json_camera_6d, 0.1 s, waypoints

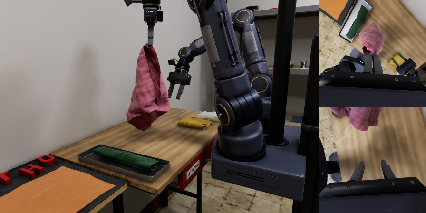R 70 -51 1178, -29 95 -14, -76 -14 63, 44. L -36 -253 932, -3 96 27, 0 -27 96, 2. Base. Camera 1219, -3 -97 -24
{"right": {"position": [0.070, -0.051, 1.178], "rotation": [-0.580, -0.292, -0.761, -0.761, -0.141, 0.634], "gripper": 0.044}, "left": {"position": [-0.036, -0.253, 0.932], "rotation": [-1.000, -0.028, -0.009, -0.002, -0.269, 0.963], "gripper": 0.002}, "base": [0.000, 0.000, 0.000]}

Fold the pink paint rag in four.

{"right": {"position": [0.079, -0.053, 1.169], "rotation": [-0.580, -0.345, -0.738, -0.746, -0.138, 0.651], "gripper": 0.044}, "left": {"position": [-0.036, -0.253, 0.930], "rotation": [-0.978, 0.035, -0.205, -0.207, -0.251, 0.946], "gripper": 0.003}, "base": [0.000, 0.000, 0.000]}
